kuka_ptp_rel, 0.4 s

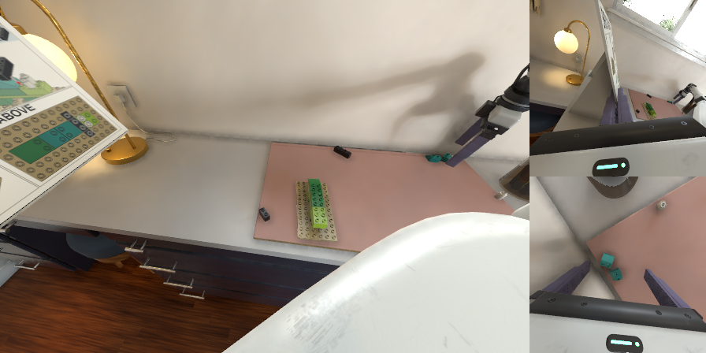R joints 92 89 -77 28 -99 91 -77, 232 -837 74, 11 -6 -99, -27 96 -9, 128. L joints 105 121 -65 123 153 -64 -7, 317 329 385, 66 -72 -22, -56 -66 50, 3. Torso joints 269. Base. Camera 140 -41 440, 61 -36 -71, -50 -86 0

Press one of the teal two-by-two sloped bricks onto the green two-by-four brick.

R: PTP_REL {A1 -6.26, A2 -0.54, A3 -3.59, A4 -1.66, A5 9.02, A6 -2.90, A7 0.42}
L: GRIP(0.2)
